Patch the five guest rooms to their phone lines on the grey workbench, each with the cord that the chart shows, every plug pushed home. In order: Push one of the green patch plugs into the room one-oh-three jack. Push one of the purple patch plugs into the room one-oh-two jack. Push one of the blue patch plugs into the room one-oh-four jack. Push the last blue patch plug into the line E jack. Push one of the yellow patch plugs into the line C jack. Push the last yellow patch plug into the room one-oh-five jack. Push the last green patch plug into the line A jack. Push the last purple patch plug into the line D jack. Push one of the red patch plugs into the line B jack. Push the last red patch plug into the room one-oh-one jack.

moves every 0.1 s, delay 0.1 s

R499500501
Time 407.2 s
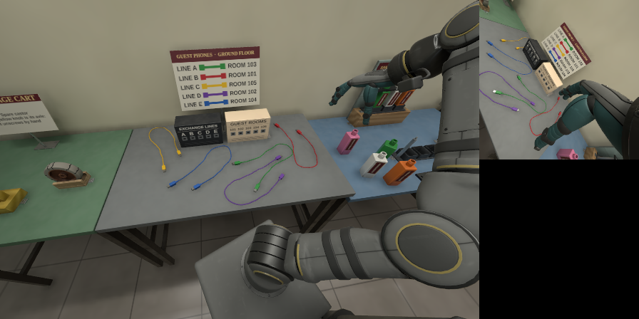C549 R567567344500600500452500587080t513490603i518589604m503590605e560568265

B501500495
B504500482
B507500465
B510500449
B512500438
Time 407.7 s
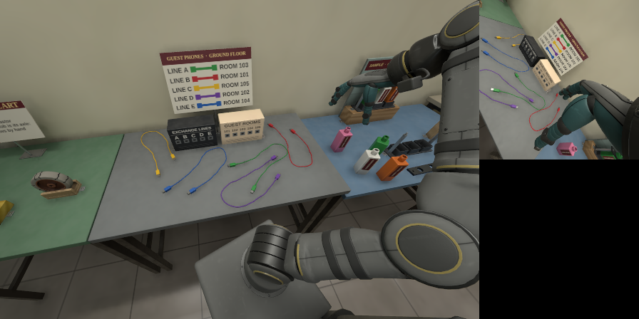C549 R571565347500600500452500588080t513490603i518589604m503590605e564566268

B514500431
B514500430
B513500435
B511500446
B508500460
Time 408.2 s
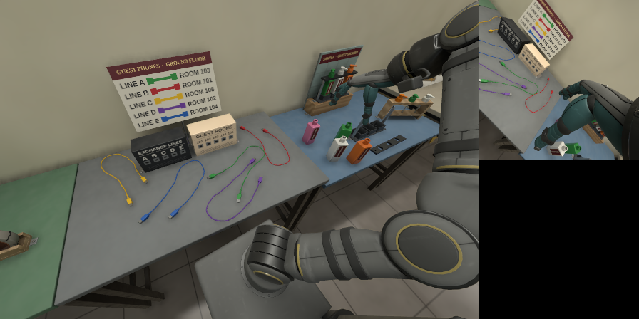C548 R576566350500600500453500588080t513490603i518589604m503590605e568567271

B504500477
hold
hold
hold
hold
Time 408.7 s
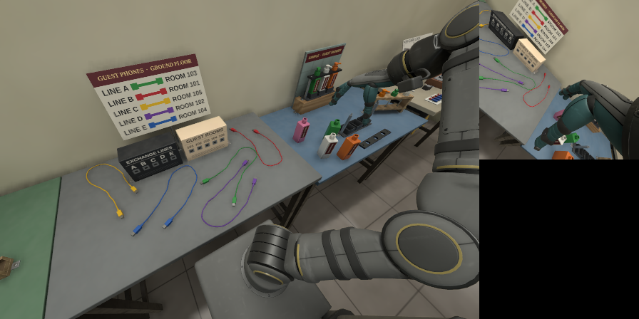C549 R569560347500600500451500587080t513490603i518589604m503590605e563561268

hold
R499504501e500505500
R499512501e500512500
R499522501e500521499
R499531501e501528497
R500534501e501531497
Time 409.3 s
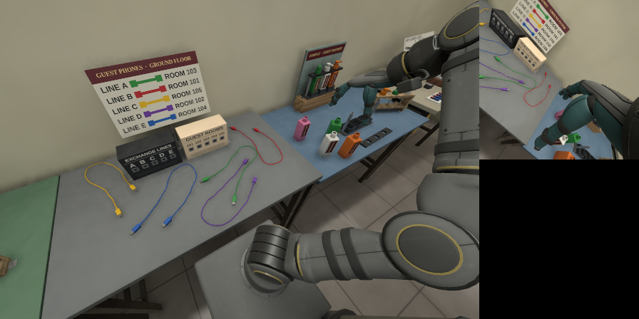C549 R570565347500600500451500587080t513490603i518589604m503590605e565565267

R500534501e501531498
R499531501e500530499
R499529501e500529500
R499525501e500528502
R499519501e499524504
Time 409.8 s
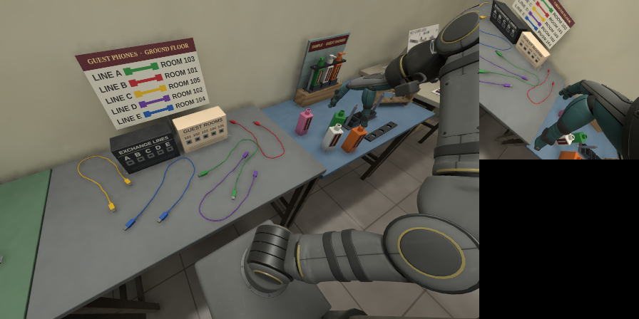C550 R570569346500600500451500587080t513490603i518589604m503590605e565569266

hold
hold
hold
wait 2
Re492493497
Re482485496
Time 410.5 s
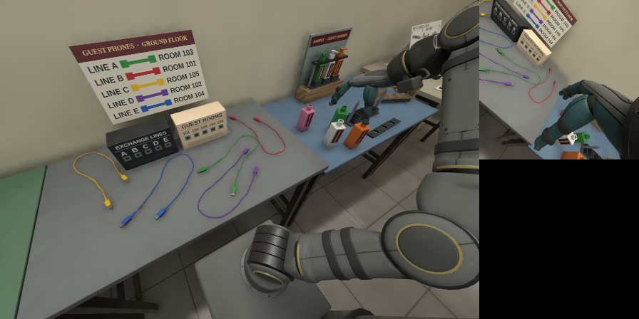C549 R572565342500600500451500587080t513490603i518589604m503590605e566566262

Re474479495
Re469477497
R495503502t500504501i500496501m500496500e470480497
R483510504499500501500t500510501i500490501m500490500e475486492
R469519507499500502500t500511501i500488501m500488500e478490487
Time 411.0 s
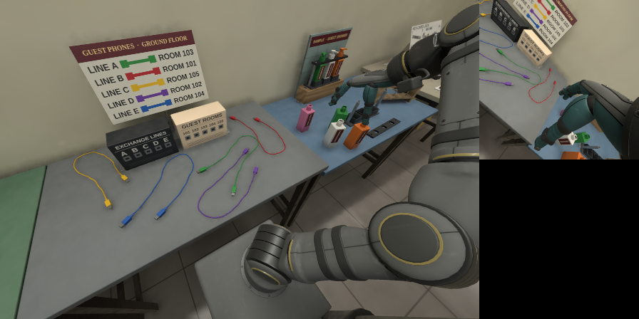C549 R572566342500600500451500587080t513491604i518587605m503588605e555558260

R454527509498500503500t500513500i500488500m500488500e477491483
R445534511498500504500t500511500i500489500m500488500e475491483
R439538512498500504500t500511500i500489500m500488500e475492485
R438539512498499504500t500513500i500489500m500488500e476492488
R437540512498499504500t500503500i500498500m500497500
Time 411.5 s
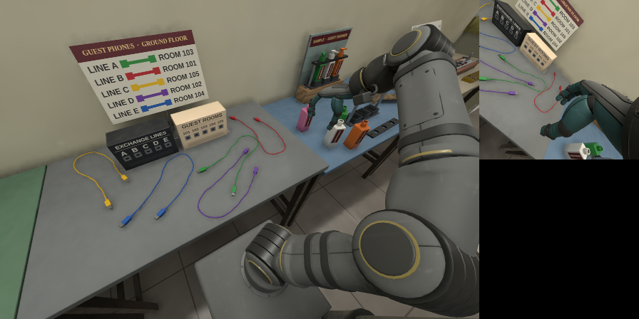C549 R556575345496600498451500587050t513507605i518570606m503571605e548555255

R437540512497499504500t501515498i500492499m500496499
R437540512497500505500t500501500i500496500m500497500
R437539512497500504500t500503500i500495500m500495500
R437539512498500505500i500499500m500498500
R437539512498499504500t501517496i500489497m500495498
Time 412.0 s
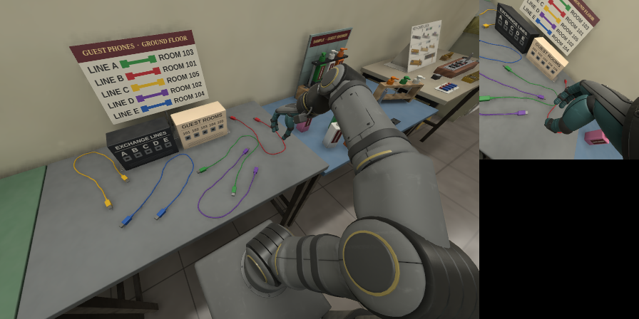C549 R528592350491599494450501587031t513517604i518561605m504562605e542553254

R437539512498499505500t499500500i500499500m500499500
R437539512498499504500t500507499i500495500m500497500
R437539512498500504500t499493501i500505501m500500501
R437539512498500504500
R438539512498500505500t500495501
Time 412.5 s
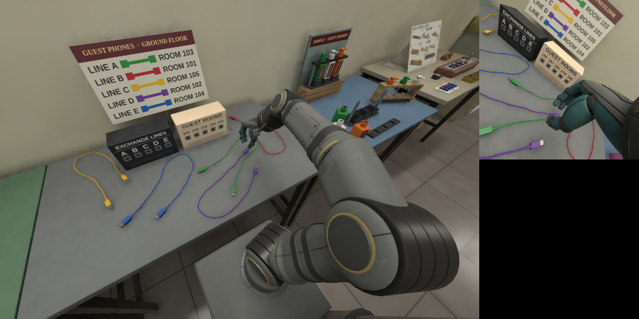C549 R504608355486599491450500586023t513522604i518557605m504559605e537550263

R438540512497500505500m500501500
R440542512497499506500
R444542511497499506500
R451540510497499506500
R462533509498500505500
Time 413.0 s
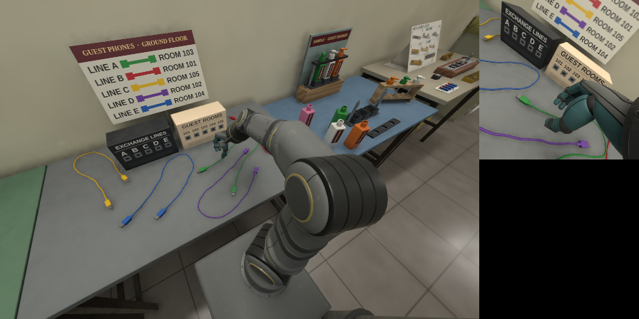C549 R480624359479597486449501586029t513518605i518560605m504560605e524548276

R476521506499500504500
hold
hold
hold
hold
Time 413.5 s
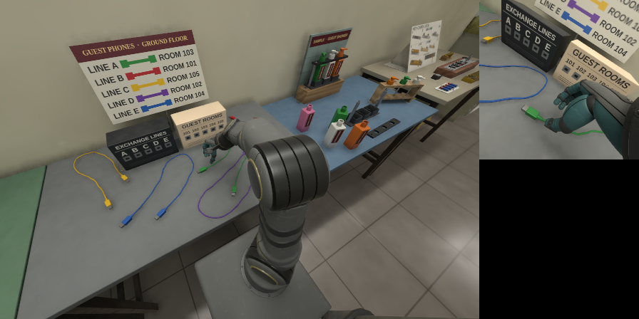C549 R472631360475596485449500586029t513518605i518560605m504560605e517548280

hold
R492510496500498500500t500502500i500501500
R485519493499496500500t500507499i500498500m500499500
R483527492499495500500t500502500i500499500m500498500
R486528493500496500500t500505499i500497500
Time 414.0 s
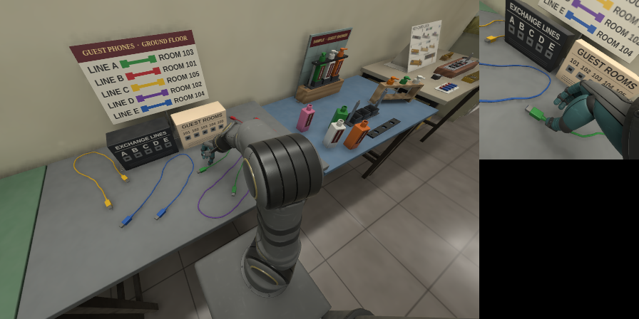C549 R469634359475596484447500585025t513521604i518559605m504560605e516549281

R492526496500497500500t501510498i500494499m500496499
R497522498t500498500i500499500m500499500
R499515500
Ri500503501
hold
